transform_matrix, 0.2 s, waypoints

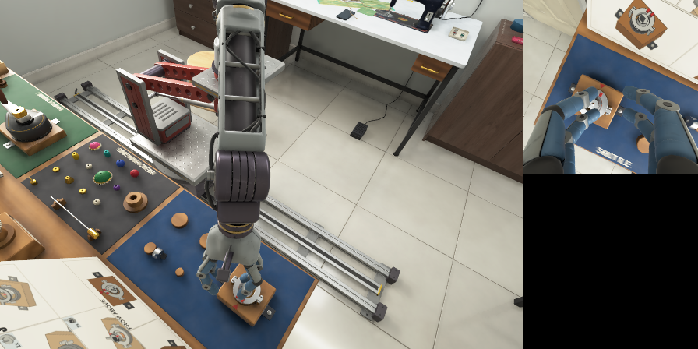R 777 -630 871, 14 -28 -95, -89 -45 0, 35, tips 18 -26 147, 18 25 147, -18 26 147, -18 -25 147. Camera 886 -767 1426, -30 56 -77, 82 56 9
matrix: 0.427 -0.893 0.145 0.777 -0.847 -0.450 -0.282 -0.630 0.317 -0.002 -0.948 0.871; gripper: 0.035; thumb: 0.018 -0.026 0.147; index: 0.018 0.025 0.147; middle: -0.018 0.026 0.147; ring: -0.018 -0.025 0.147

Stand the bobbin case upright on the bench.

matrix: 0.799 -0.576 0.170 0.702 -0.565 -0.817 -0.114 -0.645 0.205 -0.005 -0.979 0.871; index: 0.018 0.026 0.146; middle: -0.018 0.027 0.147; ring: -0.018 -0.026 0.147
